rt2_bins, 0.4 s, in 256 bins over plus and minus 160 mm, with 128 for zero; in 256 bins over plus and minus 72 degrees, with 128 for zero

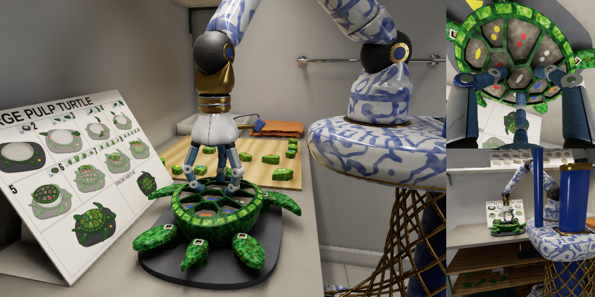R 413 312 903, 0 2 -100, 1 100 2, 48, tips 0 -32 146, 28 16 146, -27 16 146. Base. Camera 272 847 1149, 22 -93 -29, -97 -23 -1

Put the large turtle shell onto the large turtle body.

0 129 127 132 128 128 128 159 128 126 128 129 128 128 127 128 128 128 128 128
